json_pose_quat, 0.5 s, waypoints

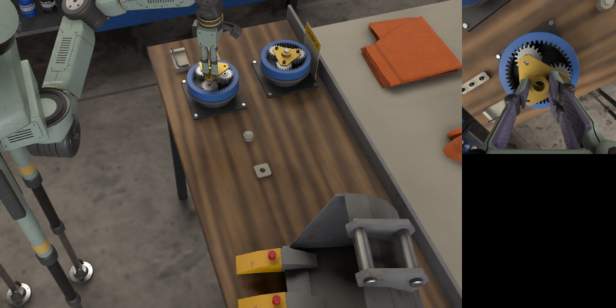R 691 109 129, 0 -1 -100, -56 -83 1, 29. Base. Camera 336 -988 1181, 22 58 -79, 94 -35 0
{"arm": {"position": [0.691, 0.109, 0.129], "rotation": [0.005, 0.956, -0.294, 0.000], "gripper": 0.029}, "base": [0.000, 0.000, 0.000]}

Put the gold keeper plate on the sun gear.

{"arm": {"position": [0.691, 0.109, 0.124], "rotation": [0.006, 0.956, -0.295, 0.003], "gripper": 0.000}}
